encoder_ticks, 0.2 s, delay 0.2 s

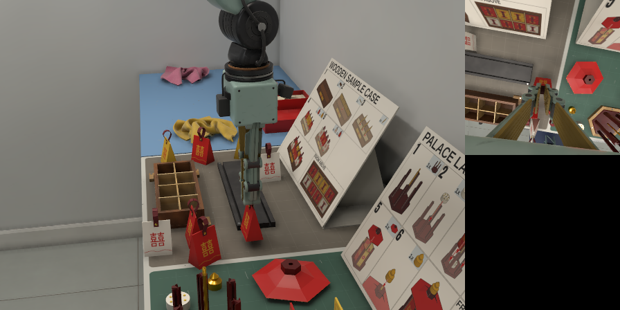R joints -17 52 96 0 31 13, 820 236 116, 0 0 -100, 5 -100 0, 10. Torso joints 225. Camera 644 -803 651, 12 91 -40, 99 -15 -3
1860,2645,3144,2053,2404,2200,10,225

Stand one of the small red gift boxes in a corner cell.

1802,2608,3146,2053,2438,2264,9,225
